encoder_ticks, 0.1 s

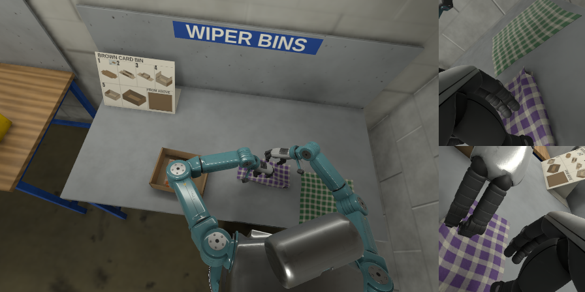R joints 68 11 -58 74 72 -69 -29, 541 33 898, 0 3 -100, 21 98 3, 37, tips 15 21 124, 21 73 126, 4 73 126. L joints 81 45 -86 110 85 -49 -14, 452 83 898, 0 -3 -100, -25 97 -3, 37, tips 15 -21 125, 21 -73 126, 4 -73 125. Torso joints 281. Base. Camera 29 257 1978, 44 5 -90, 21 -98 5
2827,2174,1389,2894,2867,1261,1722,37,15,21,124,21,73,126,4,73,126,2975,2558,1071,3298,3015,1493,1890,37,15,-21,125,21,-73,126,4,-73,125,281,0,0,2048

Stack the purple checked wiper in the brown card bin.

2850,2107,1382,2765,2917,1248,1576,38,15,20,125,21,73,126,4,74,126,2980,2507,1053,3232,3085,1482,1764,37,15,-21,125,21,-73,126,4,-73,125,281,0,0,2048
